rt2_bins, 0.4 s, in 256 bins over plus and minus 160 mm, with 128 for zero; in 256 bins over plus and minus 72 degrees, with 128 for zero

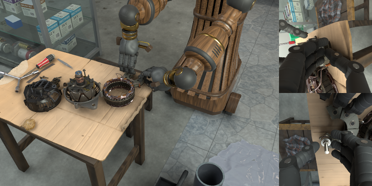R 492 -197 543, 4 1 -100, 99 10 4, 22, tips 0 -21 145, 23 19 147, 0 19 147, -23 19 147. L 513 -111 526, -29 -79 -54, 20 50 -84, 0, tips 0 7 144, 23 -4 146, 0 -7 147, -23 -8 147. Camera 1271 288 1242, -64 -37 -68, -48 88 -2

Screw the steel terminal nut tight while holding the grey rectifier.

0 128 126 128 128 125 207 211 128 128 128 128 128 128 128 128 128 128 128 128 128 128 128 128 128 128 255 128 128 128 128 128 128 128 128 128 128 128 128
